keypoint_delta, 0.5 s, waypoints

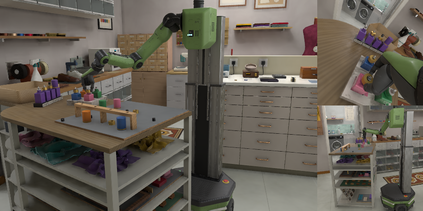R -428 283 1605, 0 100 -1, -91 0 42, 12, tips 15 28 124, 15 66 125, 7 43 71, -10 40 64. Base. Camera 1260, 0 24 97, 100 2 0

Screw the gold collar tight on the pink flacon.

R500500500504499497496499501t485499500i513501500m500500500r500500500 B500500500
